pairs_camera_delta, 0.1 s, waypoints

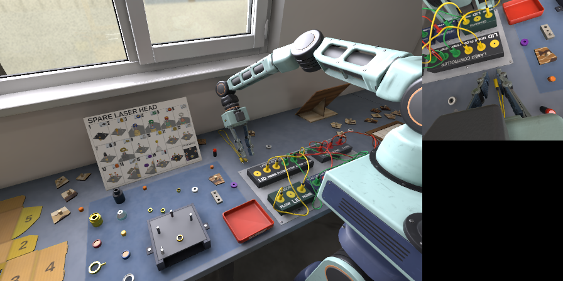R 150 48 870, 31 95 -3, -90 28 -34, 23. Base. Camera 587, -4 -82 -57

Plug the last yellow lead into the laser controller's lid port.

position x=+3 y=+4 z=+0 rotation rx=+0.9 ry=+0.4 rz=+0.2 | base forward=+0 left=+0 turn_left=+0.0
